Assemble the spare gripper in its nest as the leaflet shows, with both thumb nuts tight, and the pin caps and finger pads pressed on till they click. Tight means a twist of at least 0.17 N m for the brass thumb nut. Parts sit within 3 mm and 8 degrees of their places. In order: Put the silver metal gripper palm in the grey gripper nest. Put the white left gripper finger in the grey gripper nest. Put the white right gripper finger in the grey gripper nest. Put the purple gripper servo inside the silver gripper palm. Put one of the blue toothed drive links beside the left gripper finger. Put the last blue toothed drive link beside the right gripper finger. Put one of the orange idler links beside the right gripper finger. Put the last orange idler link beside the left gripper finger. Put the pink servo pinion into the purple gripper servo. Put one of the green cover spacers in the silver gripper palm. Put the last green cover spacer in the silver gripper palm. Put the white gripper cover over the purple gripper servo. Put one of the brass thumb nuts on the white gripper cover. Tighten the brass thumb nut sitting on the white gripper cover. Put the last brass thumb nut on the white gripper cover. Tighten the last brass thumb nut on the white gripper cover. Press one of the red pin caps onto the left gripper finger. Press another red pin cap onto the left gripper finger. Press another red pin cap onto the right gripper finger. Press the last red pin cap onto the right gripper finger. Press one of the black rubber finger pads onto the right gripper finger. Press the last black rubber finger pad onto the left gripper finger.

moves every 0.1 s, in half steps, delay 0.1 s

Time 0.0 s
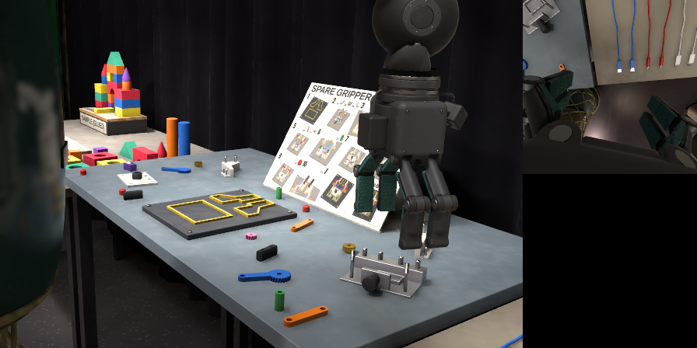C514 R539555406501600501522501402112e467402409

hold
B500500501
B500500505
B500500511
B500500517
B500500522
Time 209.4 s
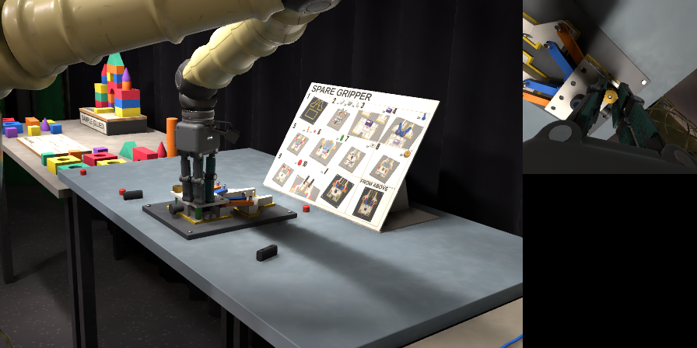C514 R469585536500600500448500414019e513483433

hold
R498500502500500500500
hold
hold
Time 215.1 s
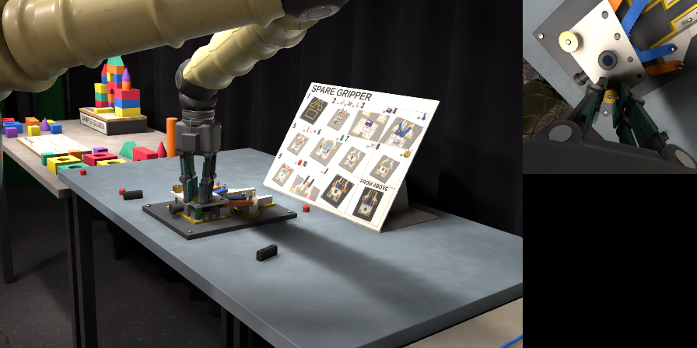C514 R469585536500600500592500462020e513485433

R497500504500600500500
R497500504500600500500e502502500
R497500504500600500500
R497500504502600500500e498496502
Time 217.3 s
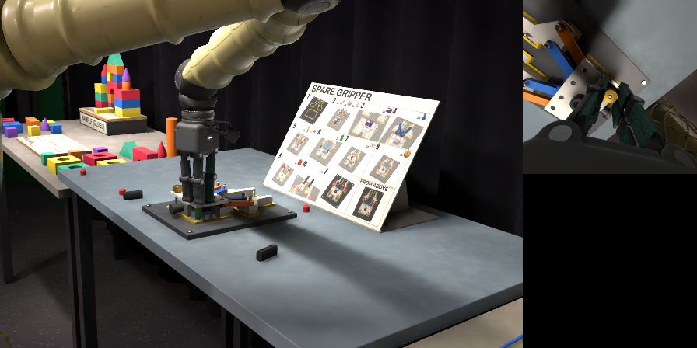C514 R469585536500600500458500409021e512483433

R500500502500402500500e502508498
R500498500500400500500
R498500498500402500500e500504500
R498500500500400500500e500504500
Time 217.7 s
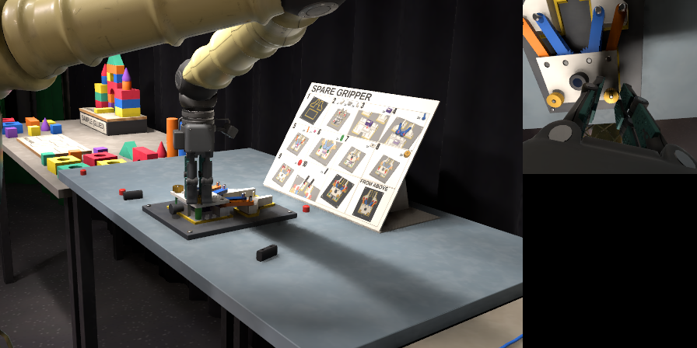C514 R469585536500600501530501405029e513484433

R500500502500400500500e500504500
R500500500500402500500e500502500
R498500500500400500500e502506498
R498500500500400500500
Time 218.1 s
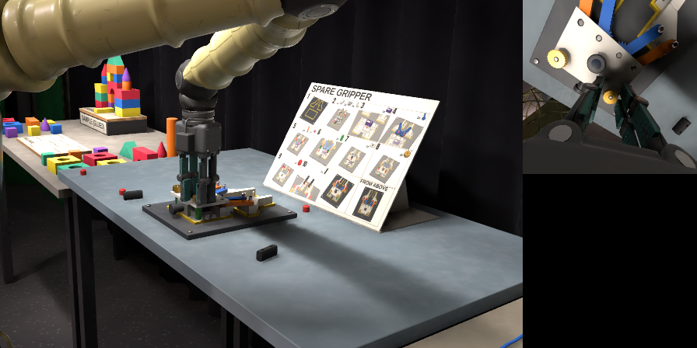C514 R469585536500600500587501451029e513485433

R500500500500402498500e500502500
R500498500500400498500e500506500
R498500500500400500500
R500500500500402500500e500502500
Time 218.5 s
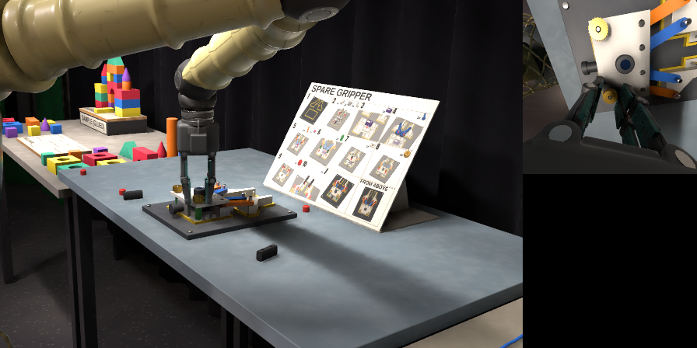C514 R469585536500600500597500524029e513485432

R500500500500402500500e500506500
R500500500500400500500
R500498500500400500500e500502500
R500498500500400500500e500504498
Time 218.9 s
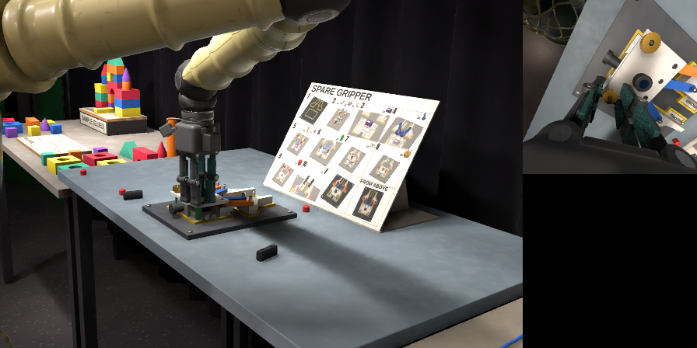C514 R469585536500600500554500584029e513486432

R500500500500400500500e500504498
R500500500500400500500e500504500
R498498502500402500500e502506498
R498498502500402500500
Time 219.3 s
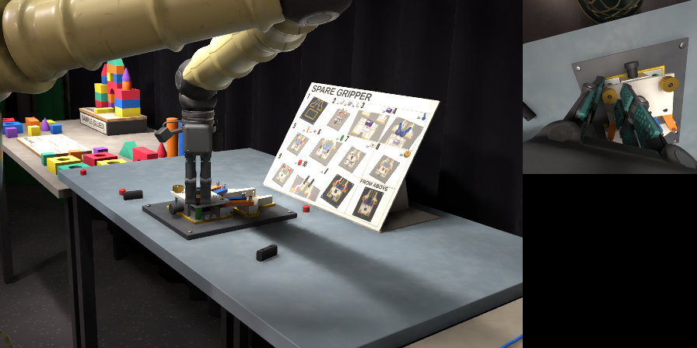C514 R469585536500600500481500598029e513486432

R500500500500400500500e500502500
R500502500500400500500
R500500500500402500500e500504498
R498498500500400500500
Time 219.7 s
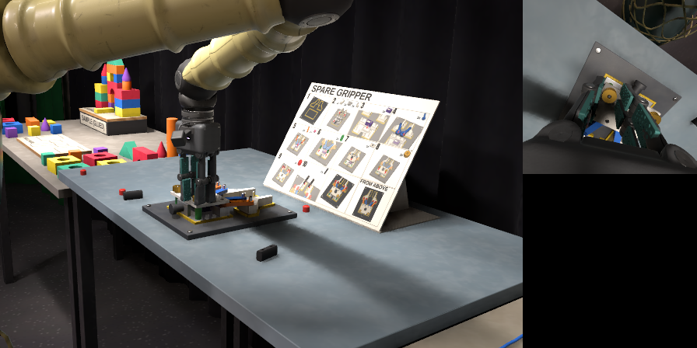C514 R469585536500600500425500567029e513487432

R498500500500400500500e500504498
R500500500500418500471
R500500500500460500500
R500500500500508500500
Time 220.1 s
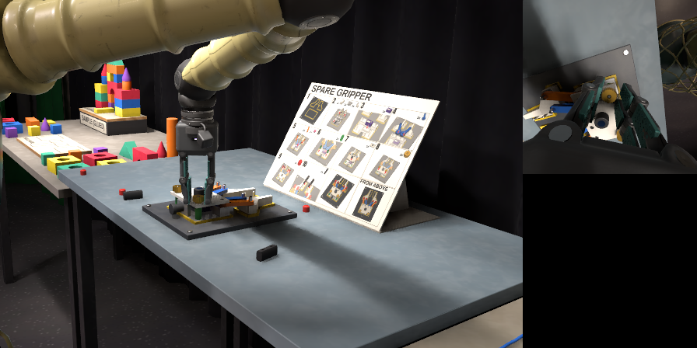C514 R469585536500600500400500493028e513487432

R498500500500556500500e500502500
R498500502500588500500e502504500
R498500502500600500500
R500500502500600500500e500498502
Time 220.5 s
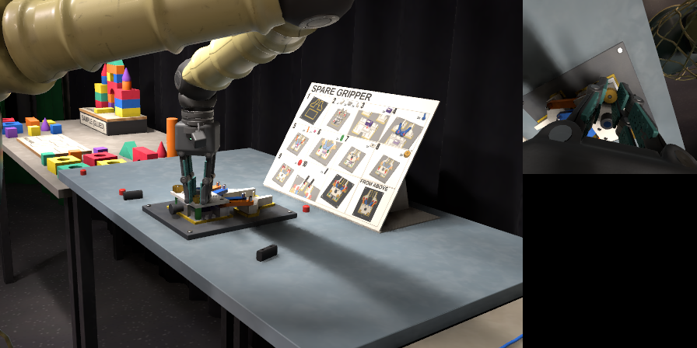C514 R469585536500600500403500525019e513487432

R500500502500598500500
R500500502500598500500e500500500
R500500502500600500500
R500500502500600500500e500500500
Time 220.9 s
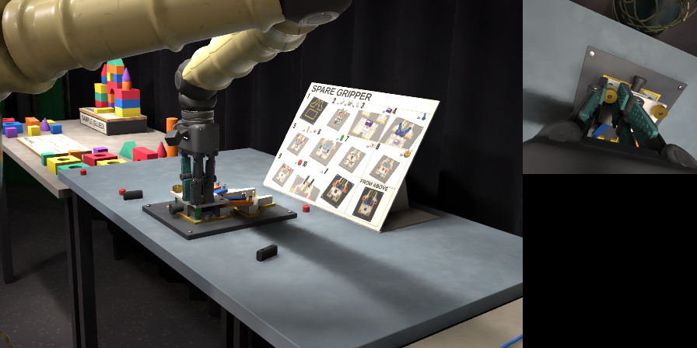C514 R469585536500600500447500585019e513487432

R500500502500600500500
R498500502500600500500e499498504
R498500502500598500500e500500502
R498500502500598500500e500500502
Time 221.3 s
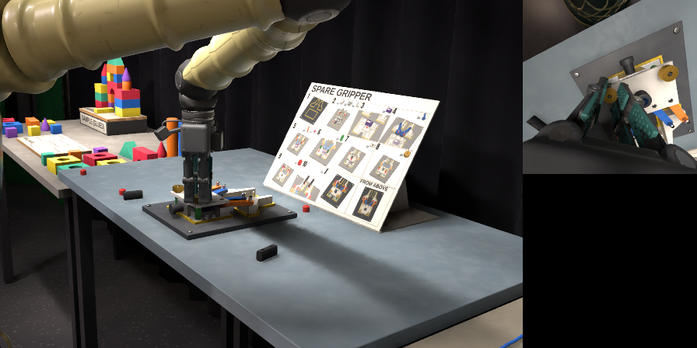C514 R469585536500600500519500598019e513486432

R498500502500600500500e500498502
R498500502500600500500e500498502
R498500502500600500500e500498502
R497500504500600500500e502502502
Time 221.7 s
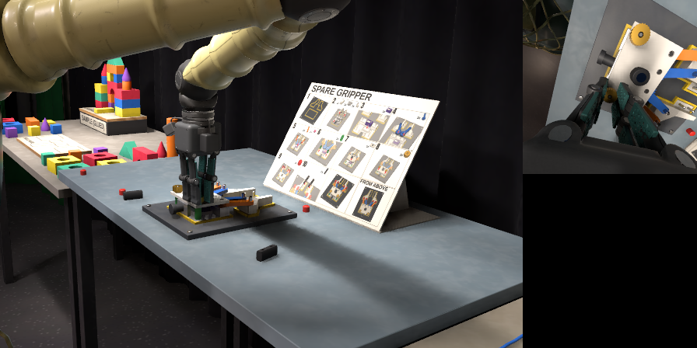C514 R469585536500600500581500558019e513486432

R497500504500598500500
R497500504500598500500e499498504
R497500504500600500500
R497500504500600500500e499496504
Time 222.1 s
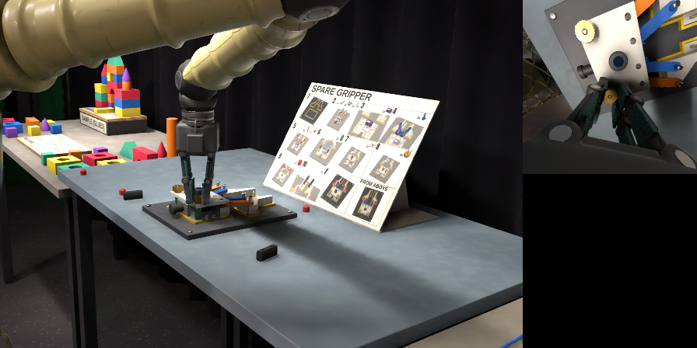C514 R469585536500600500599500487019e513485433

R497500504500598500500e502500502
R497500504500600500500
R497500504500600500500e499496504
R497500504500598500500e500502500
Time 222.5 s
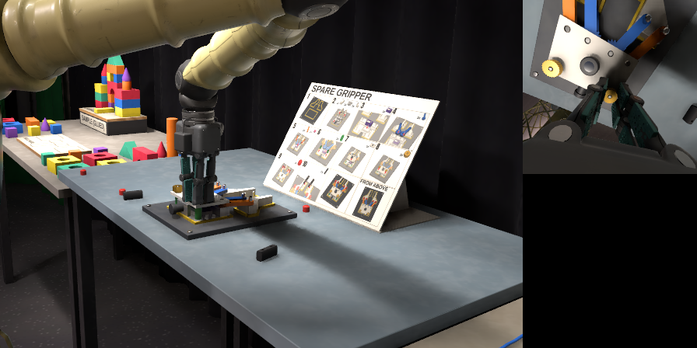C514 R469585536500600500564500423019e513484433

R497500504502598500500
R497500504502600500500e500498502
R497500504500594500500
R497500504500560500500e502502502
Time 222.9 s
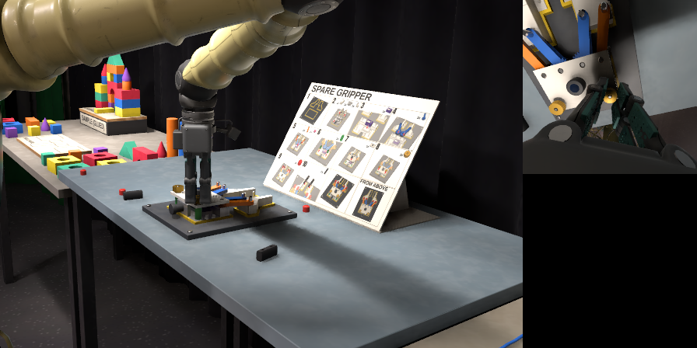C514 R469585536500600500495500400019e513484433

hold
hold
R499500504502502500500
R499500504502506500500
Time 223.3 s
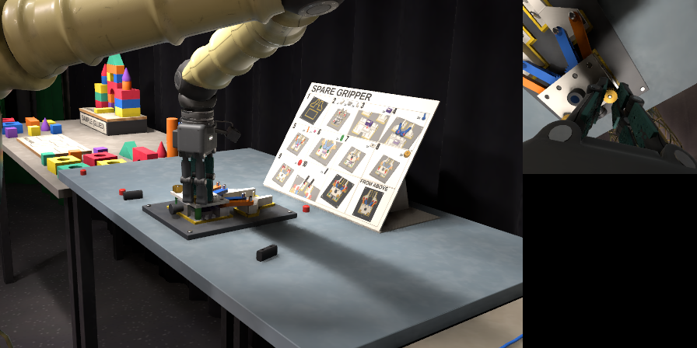C514 R469585536500600500469500405019e513484433

R499500504502534500500
R499500504502558500500
R499500504502544500500e498500500
hold
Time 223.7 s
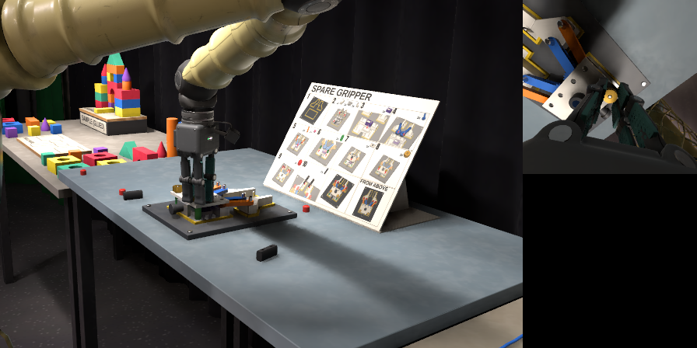C514 R469585536500600500455500411019e513483433

hold
hold
R500500502500500500500
hold
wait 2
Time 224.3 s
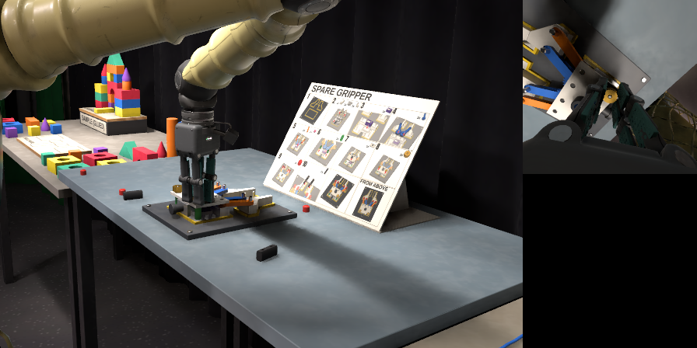C514 R469585536500600500444500417019e512483433

hold
hold
hold
hold
R500500500500500500510
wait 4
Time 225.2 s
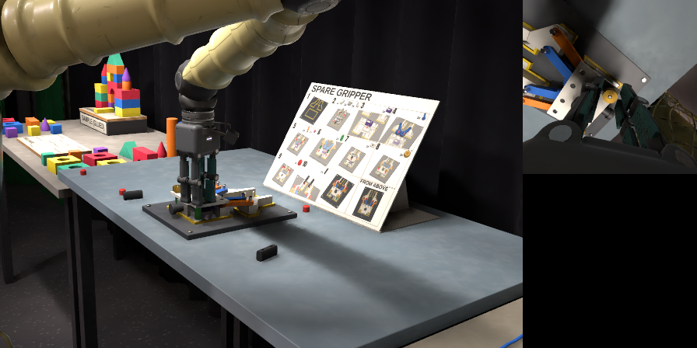C514 R469585536500600500444500417030e512483433

R498490502500502500500
R497476504
R489458514500498500500
R476442530500496500500e493466529
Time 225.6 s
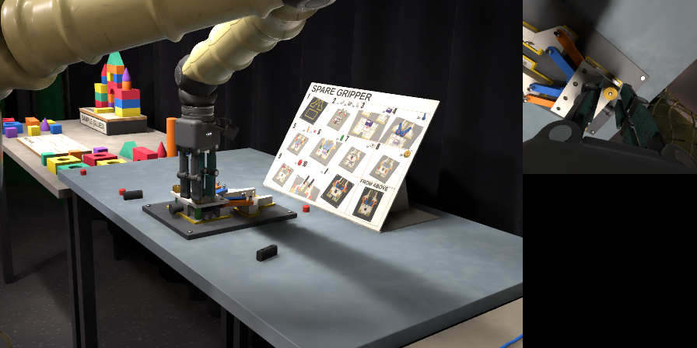C514 R469582536500600500443500418030e512482432

R457450555500492498500e496462566
R437474576500486500500e499470606
R425492590500482500500e499478630
R422498594500482500500e491482639
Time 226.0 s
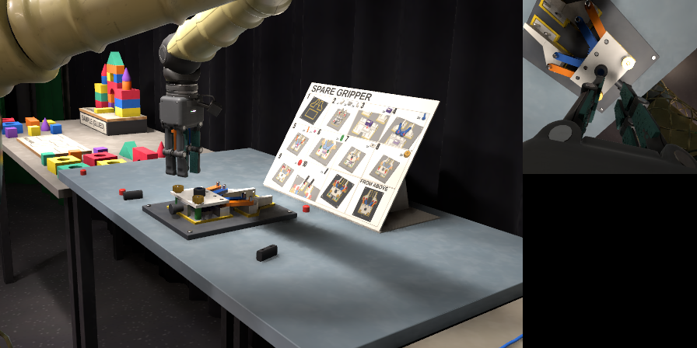C514 R458573549500600501450501413030e511474446

R420500593500484502500e485486638
R420502591500484502500e478490632
R420502591502482500500e473496627
R422500594502482500500e467500624
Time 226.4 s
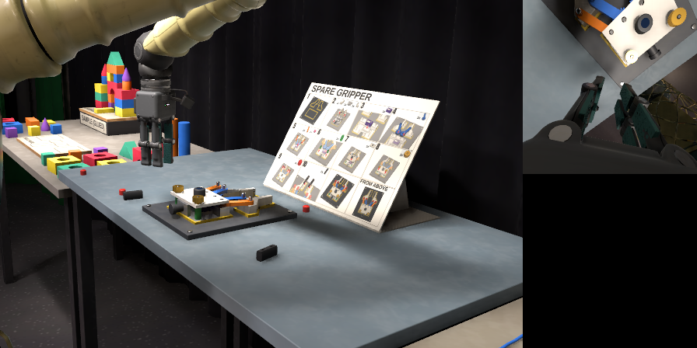C514 R441573569500600499461500408030e507471476

R422500594502484500500e462502619
R422500594502484500500e457506614
R422500594502482500500e453510611
R422500595502482502500e448512608
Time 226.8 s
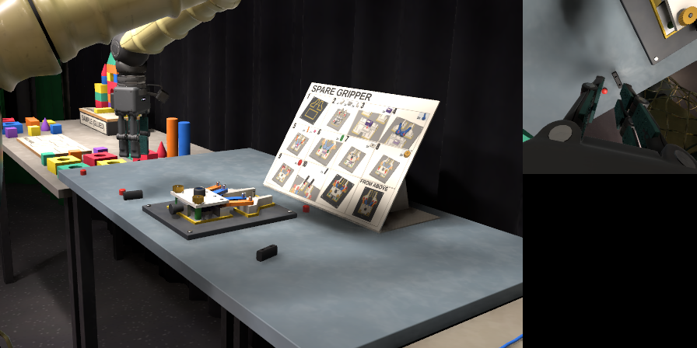C514 R423573589501600500473500404030e499471503

R422502594502482500500e445514602
R422502594502484500500e441518599
R422502594502484500500e438520594
R422500594502482500503e435520590
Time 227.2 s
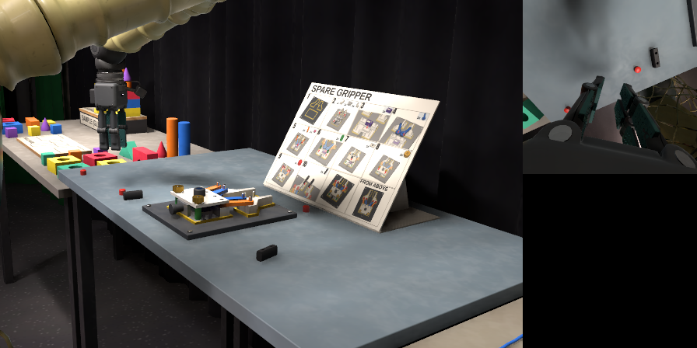C514 R406573609500600499486499401030e486474526

R422502594502482500500e431524587
R422504594502484500500e428526582
R432526581502486500500e434534573
R448552564502488500500e446546561
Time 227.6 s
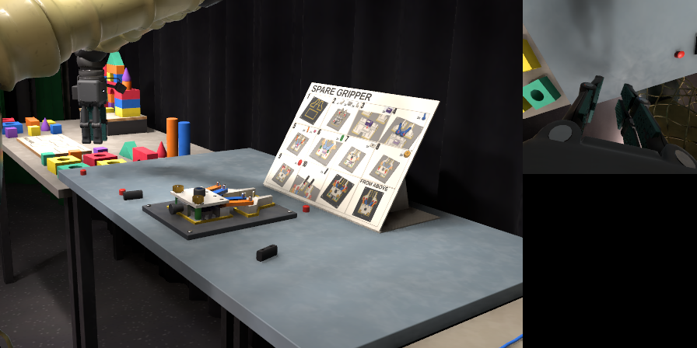C514 R389574629500600499499499400033e471479546

R470566539502492500500e466546543
R489566516e486538522
R499550504e498528510
R502532500
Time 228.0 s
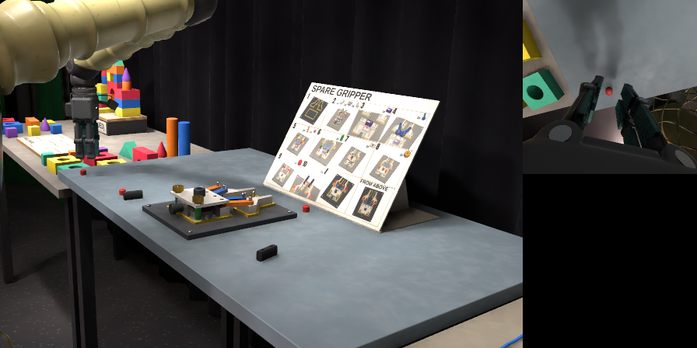C514 R383587636500600499503499400033e462488556

R502516500
hold
R502502500
hold
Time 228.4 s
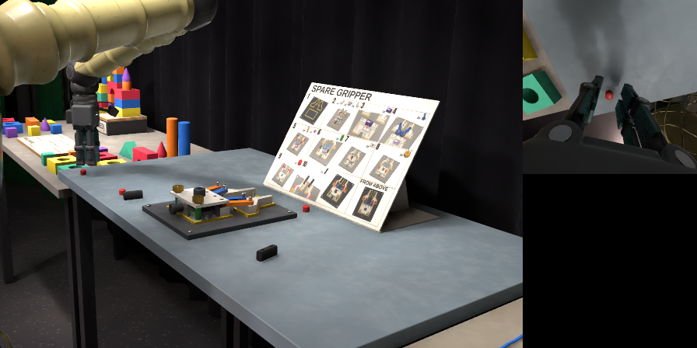C514 R383590636500600500503500400033e462490557

hold
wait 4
R500500498
hold
hold
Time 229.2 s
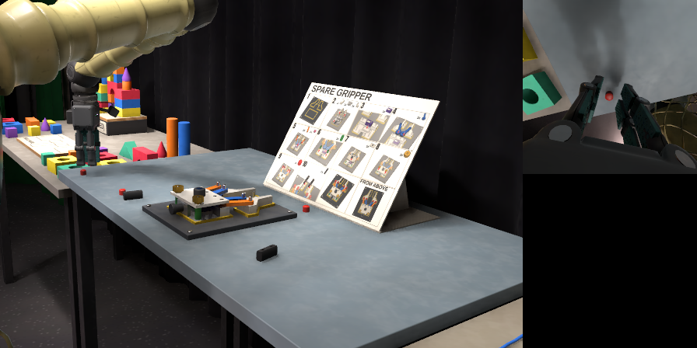C514 R383591636500600500503500400033e462490556

R500502500
R500508498
R499516496
R499524496e502514502
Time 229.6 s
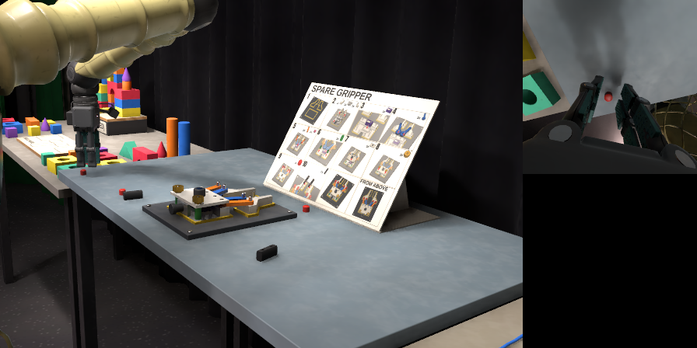C514 R384592636500600500503500400033e462491556

R501530496e502516502
R500524498e502516502
R498514500
R498506500
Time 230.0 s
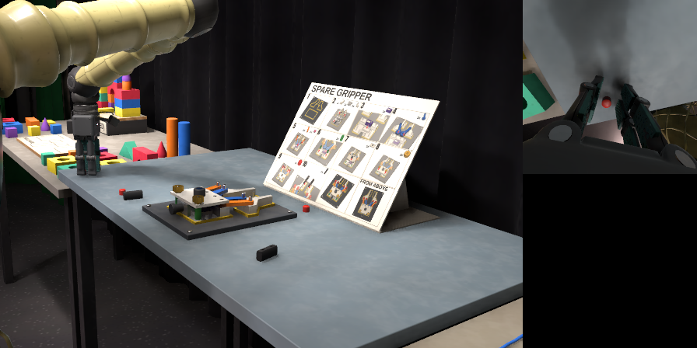C514 R384597635500600500503500400033e462494557

R500502500
hold
R500500500502500500489
hold
hold
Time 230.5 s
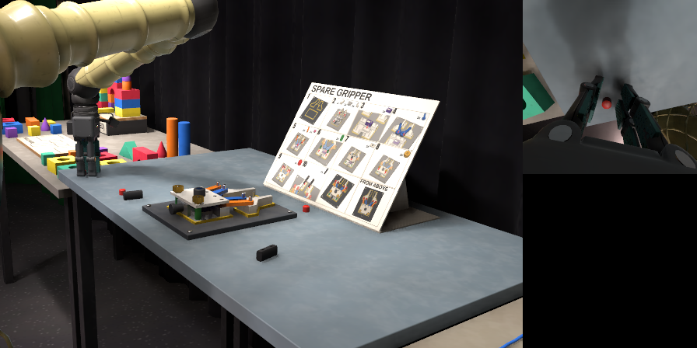C514 R384598635500600500503500400031e462494557

hold
R500500500500500500478
hold
hold
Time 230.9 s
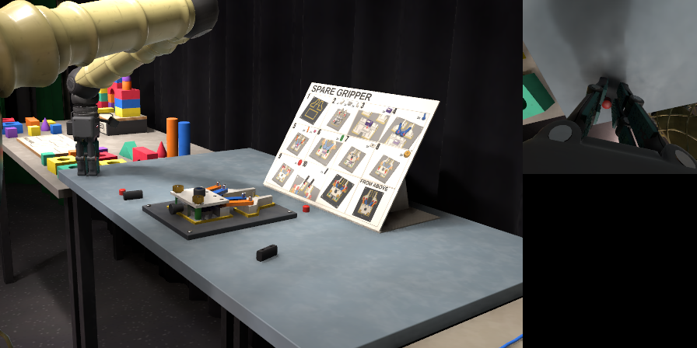C514 R384598635500600501503501400015e463494557

hold
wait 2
R500484500
R500464500
R502434498e509468485
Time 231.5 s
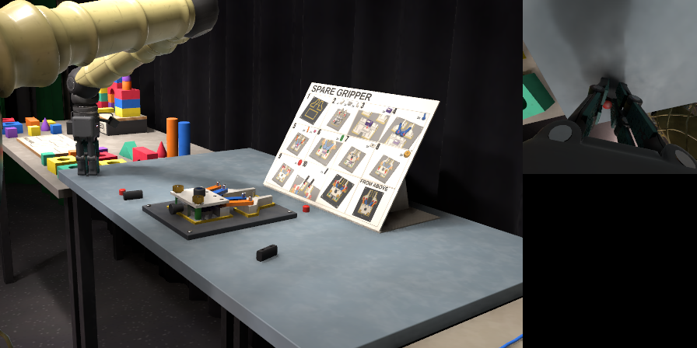C514 R384597635500600501503501400015e463493557

R510412492e517456475
R537414474500502500500e537450456
R567432455e556454437
R588462443500504502500e571470425
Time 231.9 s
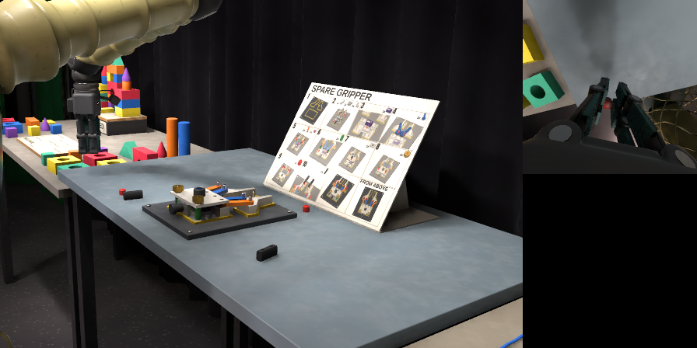C514 R387580633500600501503501400015e467484551

R599488437e576486420
R602502433498504500500e574492416
R602502433498504500500e569492413
R602500431498504500500e565494410
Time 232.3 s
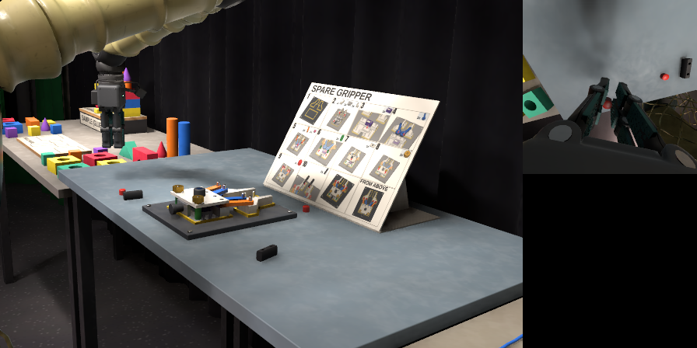C514 R407575620499600502500502400015e483479533

R602500431498504500500e562496408
R602502433498504500500e558498405
R602502433498504500500e552500402
R602500433498504498500e549502399
